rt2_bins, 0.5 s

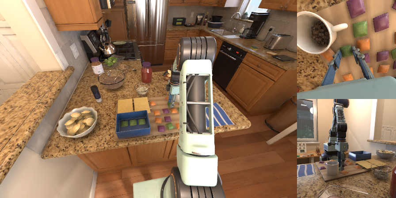R 570 -143 948, 0 0 -100, -100 2 0, 42. Base. Camera 1 122 1554, 72 -12 -68, -16 -99 0

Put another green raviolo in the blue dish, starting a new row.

0 117 154 167 129 131 128 181 128 128 128
